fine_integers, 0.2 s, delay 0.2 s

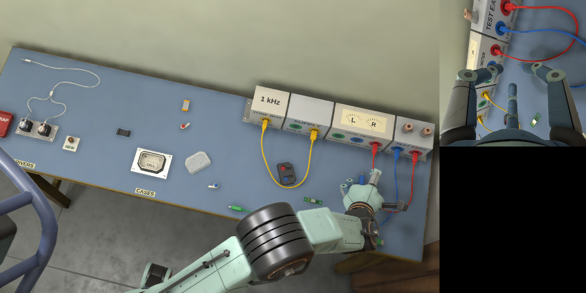R 483 -392 92, 75 -12 -66, -65 11 -76, 40, tips 0 -27 146, 25 14 147, -25 14 147. Base. Camera 35 -135 1323, 31 11 -94, 34 -94 1
48295,-39250,9231,-15816,18699,-8434,3993,0,-2728,14623,2468,1389,14673,-2472,1378,14687,0,0,0

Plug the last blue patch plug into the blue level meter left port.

48216,-38484,4262,-15975,19633,-8293,4012,0,-2753,14631,2459,1370,14678,-2466,1362,14692,6,1,2
